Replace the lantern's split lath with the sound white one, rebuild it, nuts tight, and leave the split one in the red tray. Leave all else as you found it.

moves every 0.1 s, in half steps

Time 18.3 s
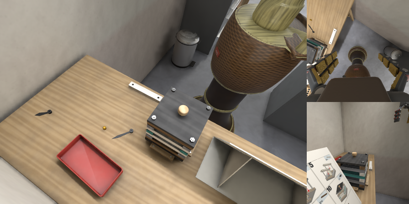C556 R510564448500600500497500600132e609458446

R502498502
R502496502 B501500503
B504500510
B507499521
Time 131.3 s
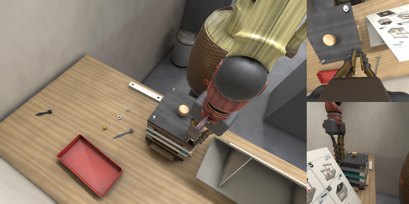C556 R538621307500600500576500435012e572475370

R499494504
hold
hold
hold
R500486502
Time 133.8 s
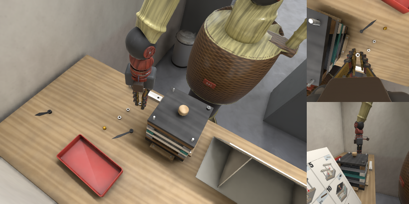C556 R496644350501600500403501524012e542487383

R499592506500560502500
R501578504500534502500
R502562502498514502500
R502542500498504502500
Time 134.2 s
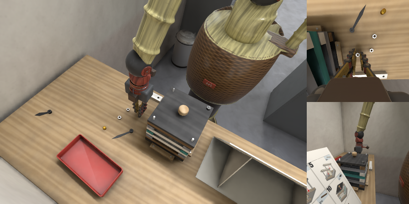C556 R495661351501600500414501551012e534499378

R506526501
R504510499
R502502500
hold
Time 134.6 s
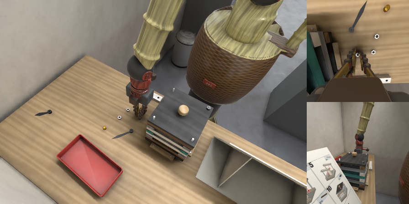C556 R495665351500600500414500551012e533501377

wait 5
R502498502500500500515
hold
hold
hold
hold
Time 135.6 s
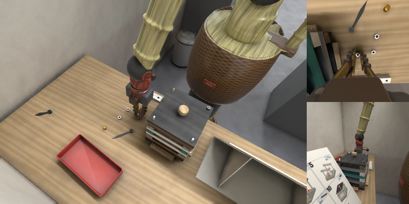C556 R495665351500600500414500551016e533502377

hold
hold
R502496500
hold
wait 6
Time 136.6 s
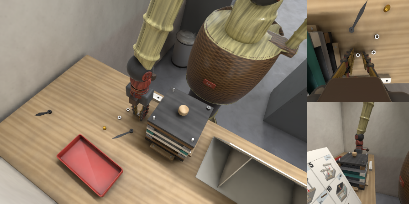C556 R495665351500600500414500551027e533502377

R502480502
R502458502
R502430500500502502500
R504410501500510500500
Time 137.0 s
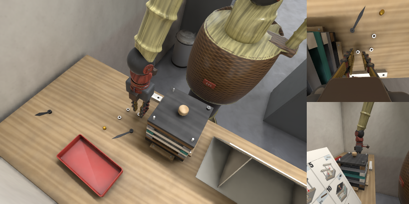C556 R495655351500600500415500552027e536496379

R508388499500534500500
R512376498500560500500
R524370496502580500500
R535372492502592498500
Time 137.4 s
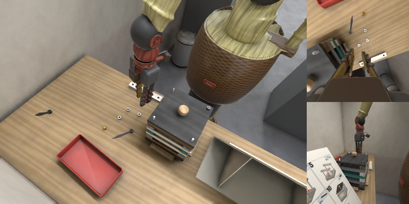C556 R498630350499600500446500584027e549480386

R555380487502596498500
R572392482500596498500
R596414478500598498500
R613438473500598498500
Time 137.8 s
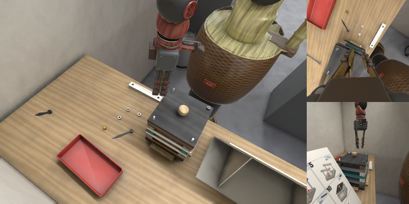C556 R515610346499600499512501599027e567466394

R625466471502598498500
R627486470502596498500
R625500471500592498500
R621506473498586498500
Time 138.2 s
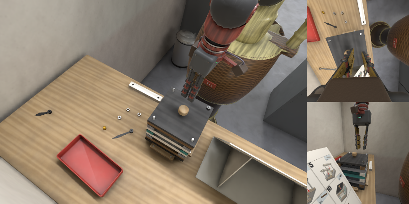C556 R540608340498600500570501571027e581462397

R608512478498566498500
R588516483499544496500
R557524488499522496500
R530532495
